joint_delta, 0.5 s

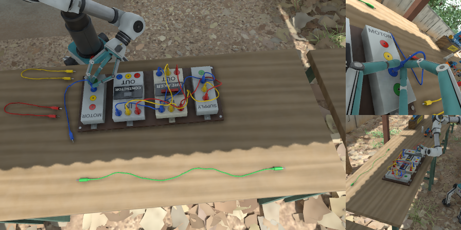R joints 109 13 -137 92 81 -112 -120, 627 -311 83, 3 -93 -35, -98 -10 20, 6, tips 0 -14 199, 6 4 198, -5 3 198. Torso joints 278. Base. Camera 1236 -495 876, -30 32 -90, 76 65 -2

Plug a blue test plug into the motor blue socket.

R495500499496498505499494t500517494i489485493m505490496 B500500500
